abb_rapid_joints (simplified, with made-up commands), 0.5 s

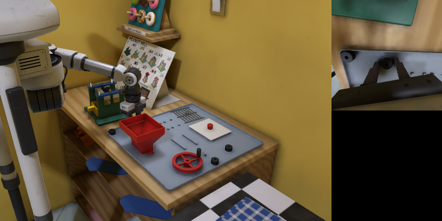R joints -71 94 102 125 94 78 -153, 621 68 20, 0 0 -100, 99 15 0, 42. Torso joints 627. Base. Camera -77 -887 693, 61 65 -46, 73 -68 1
MoveAbsJ [-71.5,93.8,102.5,125.3,94.1,77.8,-152.6], v10, fine, tool0;
g_MoveTo 41.9;
Set_torso [626.6];
Set_base [0.0,0.0,0.0];

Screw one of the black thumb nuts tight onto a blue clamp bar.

MoveAbsJ [-71.4,93.8,102.5,125.3,94.1,77.8,-152.6], v10, fine, tool0;
g_MoveTo 4.5;
Set_base [0.1,0.0,0.0];
